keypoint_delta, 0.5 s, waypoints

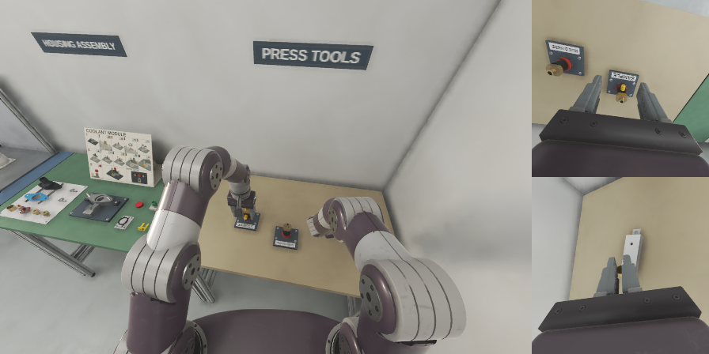R 308 742 474, 59 67 45, 15 46 -88, 12. L -87 666 472, 1 100 1, -98 0 18, 60. Base. Camera 868, 0 70 72, 100 0 0

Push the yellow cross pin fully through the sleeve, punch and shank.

R429491450481509504456508536 L500500500500500500500500500 B500500500
